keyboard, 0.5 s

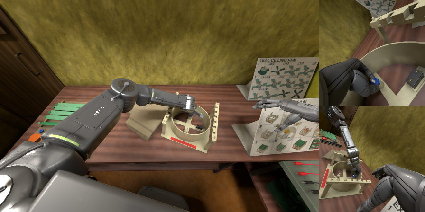R 387 334 233, -25 95 17, -45 -27 85, 81, tips 13 -10 103, 18 89 104, 3 90 105, -11 90 102, -24 88 86. L 199 567 424, 2 100 -2, -56 -1 -83, 7, tips 13 -25 104, 13 -52 106, 6 -38 53, -8 -36 47, -18 -35 43. Base. Head 14 49. Camera 1417, 0 75 66, 100 0 0

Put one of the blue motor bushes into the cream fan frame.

L> f1 x7 thumb -1 3 1 index 0 -3 1
